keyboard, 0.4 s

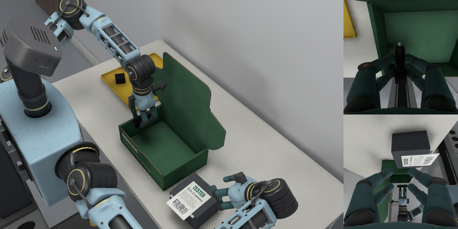R 150 856 545, -41 72 56, -80 0 -60, 29, tips 19 -23 131, 19 23 131, -19 23 131, -19 -23 131. L -90 893 849, -1 100 1, 57 1 -82, 14, tips 19 14 130, 19 -17 130, -19 -18 131, -19 18 131. Base. Camera 1020, 1 72 70, 100 -1 0

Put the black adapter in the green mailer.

L> d13 f1 s13 q1 x14
